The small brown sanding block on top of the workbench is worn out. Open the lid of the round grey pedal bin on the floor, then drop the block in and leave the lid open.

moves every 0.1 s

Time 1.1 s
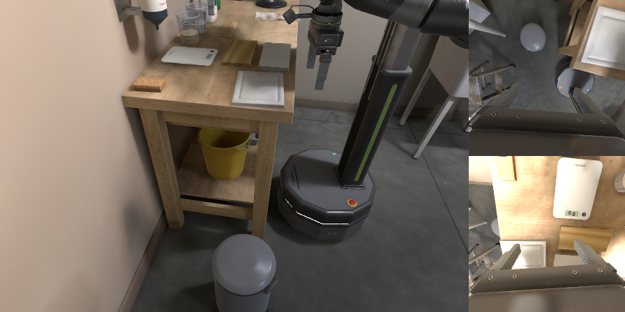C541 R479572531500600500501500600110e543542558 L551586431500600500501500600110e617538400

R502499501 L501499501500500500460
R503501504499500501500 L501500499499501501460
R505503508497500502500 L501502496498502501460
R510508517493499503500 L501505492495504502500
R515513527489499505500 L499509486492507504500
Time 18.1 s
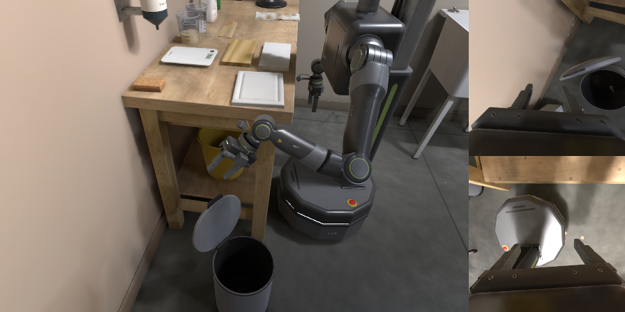C541 R603709588499598480505520598110e675656584 L484663418435575487573567514058e586648408

R501480500e499480499 L500479501e500480500
R501480500e500480499 L500480501e500480500
R501480501e499481499 L501479501e500480500
R501481501e499481499 L501480501e501480500
R501481501e499481499 L501479500e500480500
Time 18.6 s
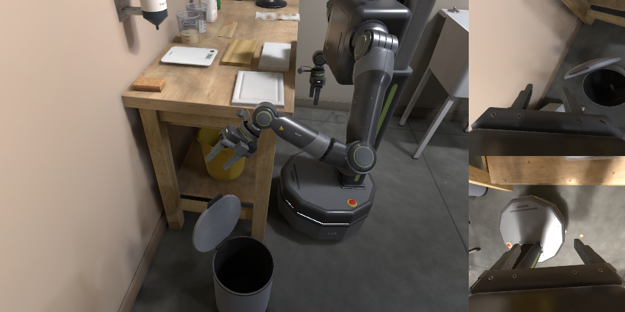C541 R603698588500598480505520598110e675644584 L484652418435575487573567514058e586637408

R500481501e499481499 L501480500e500480500
R500479501e499481499 L501478501e500479500
R501480501e499480499 L501479501e500480500
R501481501e500480499 L501480501e500481500
R501481500e499481499 L501480501e500481500
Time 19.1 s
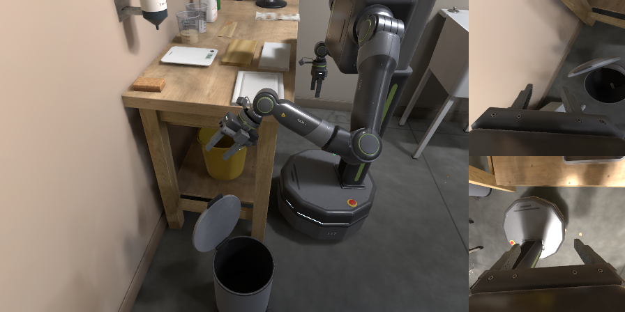C541 R603687588499598480505520598110e675633584 L484641418435575487573567514058e586626408

R501481500e499481499 L500480501e500481500
R501481501e499481499 L500480501e500481500
R500483501e499481499 L501482501e501482501
R500487501e499481498 L501485501e502484502
R501491501e499487498 L501490501e501489502
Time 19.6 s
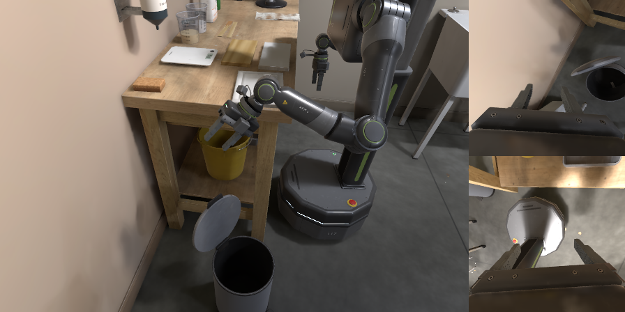C541 R603678588499598480505520598110e675623584 L484633418435574487573567514058e586616409

L501495501
hold
hold
hold
hold
L497495503501499500531
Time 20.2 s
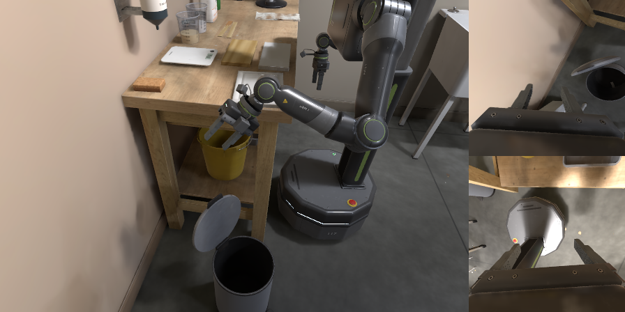C541 R603677588499598480505520598110e675621584 L484632418435575487573567514058e587615409

L491492506503497500500
L482488511507494501500
L474483515510492501500
L467479519511490500500
L464476521513489500500
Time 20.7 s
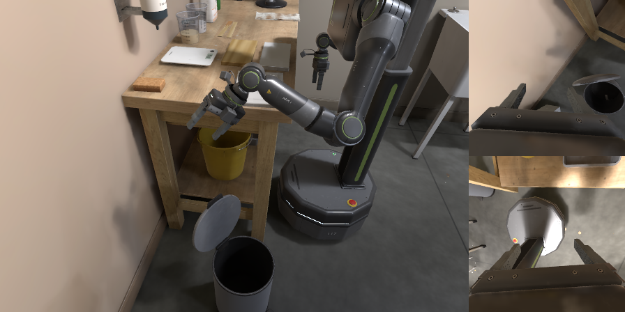C541 R603677588499598480505520598110e675621584 L472625424436576490570564533089e571616417

L463475522514488501500
L464476522513488501500
L465478525513488501500
L466480527513488501500
L468482529513488501500
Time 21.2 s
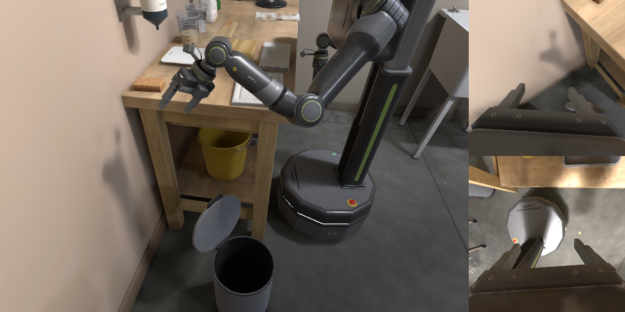C541 R603677588499598480505520598110e675621584 L452613437437577496558552563089e547610433

L471484532514488501500
L473486535514488501500
L475489537513488501500
L478493540513488501500
L481495544514488501500
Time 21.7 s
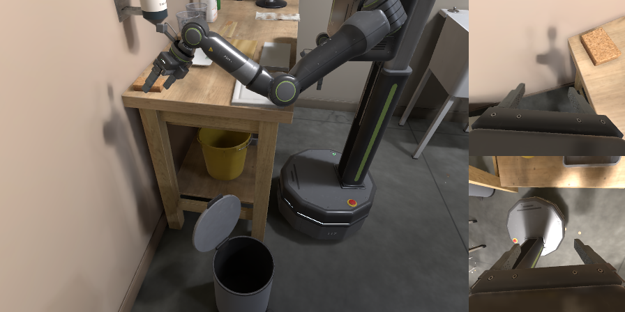C541 R603677588499598480505520598110e675621584 L437608455436577500542534584089e533603450

L484498548513489501500
L487502550513489501500
L491506551513489501500
L495508551512490501500
L498509546510491501500
